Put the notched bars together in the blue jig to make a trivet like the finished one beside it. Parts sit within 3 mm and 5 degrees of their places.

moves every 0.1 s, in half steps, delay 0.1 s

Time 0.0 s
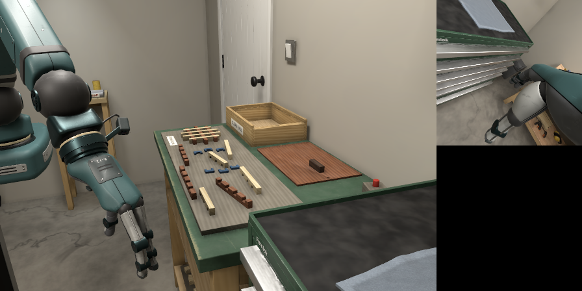C519 R461573361500600501567500425096t515488623i521606624m504606625e388474435

hold
Rm500498500
Ri498500500m500481499
Ri496500500m500456485
Ri495500500m501446462
Rm502460457
Ri498500500m502483470
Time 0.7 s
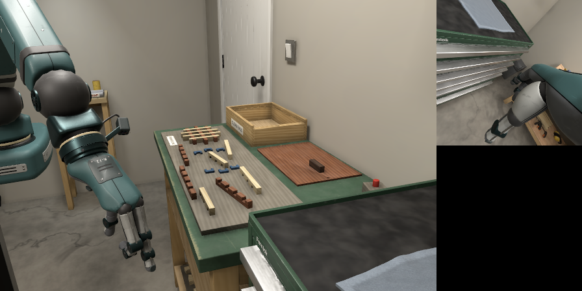C519 R461573361500600501567500425076t515488623i517605624m505552598e388474435

Rm501496488
Rm500499494
Rt500501500i500499500m500500495
R494502499498498500500t500512501i500489501
R482506500494496501500t500513501i500487501
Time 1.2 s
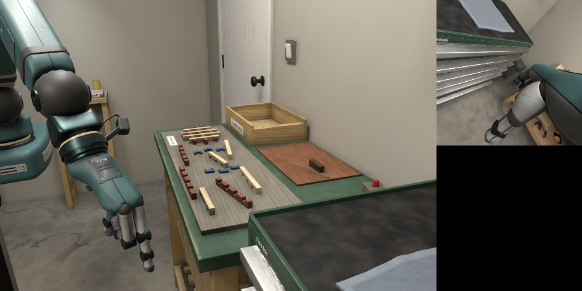C519 R461573361500600500567500426066t515492624i516601625m506544575e388474436

R464512500485488504500t500514501i500485501
R447520502475478509500t500513500i500486500
R443524503470472513500t500513500i500487500
R445522502468472512500t500513500i500488500
R450522500466472514500t500511500i500488500
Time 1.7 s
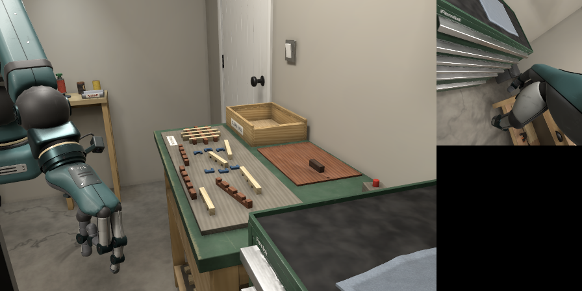C519 R449577360495598480579492439036t515511624i516580625m506544574e384471437

R452522500466472516500t500509500i500488500
R451524502466474516500t500509500i500495500
R449528502466476518500t500501500i500499500
R452534500466478518500t501508498i501489497m500500499
R456540501470482517500t500504500i499498500m500500501
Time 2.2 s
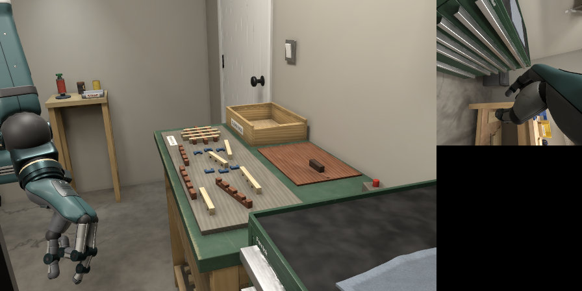C519 R436583360490585448592489464019t515523624i516569625m506544574e381470438

R468538500476486513500t501511498i501491498m500500499
R484530500485492508500t499498501i499503501m500500501
R496518500494496503500t499498501i499503501
R500508500i499505501
hold
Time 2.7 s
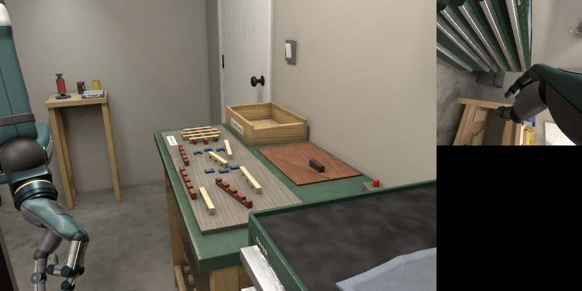C519 R431591359489575435596491474013t515527625i515566625m506543575e384474432

hold
hold
B500500502
B500500508
B500500516
B500500524
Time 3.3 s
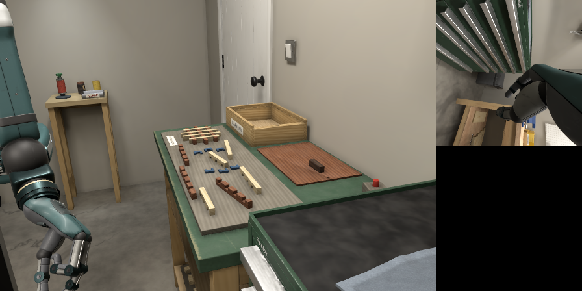C519 R432591361490575435596491475014t515527625i515566625m506543575e384474433

B500500532
B500500540
B500500546
R502500502 B500500552
B500500559
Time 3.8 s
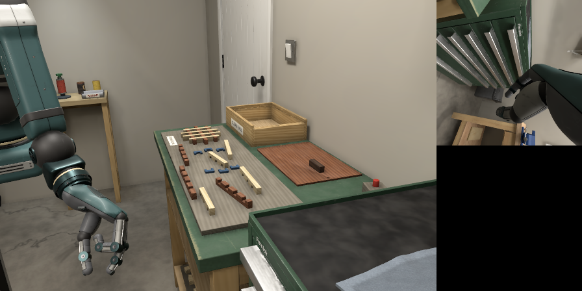C519 R447591375499575434599491489014t515527625i515566625m506543575e388474439

B500500564
B500500569
B500500573
B500500577
B500500580
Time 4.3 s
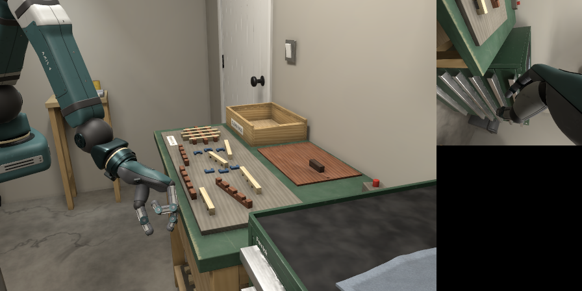C519 R467591405516575436599491514014t515527625i515566625m506543575e394474451

B500500582
B500500584
B500500584
B500500583
B500500583
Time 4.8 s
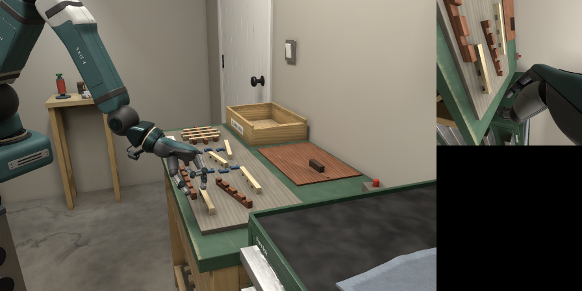C519 R481591451537575445588491547014t515527625i515566625m506543575e396474472

B500500582
B500500579
B500500575
B500500571
B500500567
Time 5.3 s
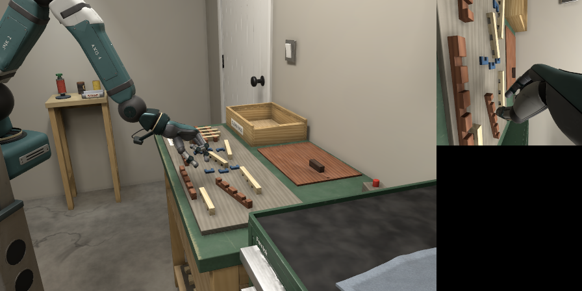C519 R480591489550575456573491568014t515527625i515566625m506543575e394474486

B500500561
B500500555
B500500549
B500500543
R500500500 B500500535
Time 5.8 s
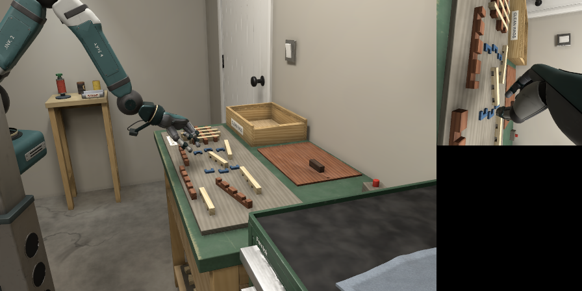C519 R472591521558575469555491583014t515527625i515566625m506543575e388474499

B500500527
B500500520
R500500500 B500500513
R502498498 B501500504
B507500494
